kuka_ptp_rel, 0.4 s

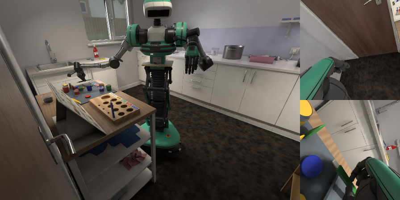R joints 13 35 51 60 -33 -95 49, 138 -743 899, -38 22 -90, -48 -87 -1, 2, tips 18 33 106, 18 58 108, 7 43 69, -9 40 61, -20 39 55. L joints 19 40 0 132 39 -104 27, 419 267 1128, 0 0 -100, -100 0 0, 96, tips 15 12 123, 21 -106 124, 4 -106 125, -13 -107 122, -28 -104 102. Torso joints 378. Base. Camera 1271 238 1347, -86 -22 -46, -23 97 -3

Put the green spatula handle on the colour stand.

R: PTP_REL {A1 -1.25, A2 -11.79, A3 -1.68, A4 24.20, A5 -1.36, A6 -6.93, A7 3.60}
R: GRIP(0.0)
R: SET_middle({middle_x 0.1, middle_y 0.1, middle_z -3.2})
R: SET_ring({ring_x -0.8, ring_y 0.8, ring_z -2.2})
R: SET_little({little_x -0.6, little_y 0.1, little_z -2.2})
L: PTP_REL {A1 0.00, A2 0.00, A3 -0.01, A4 0.09, A5 -0.01, A6 -0.06, A7 0.05}
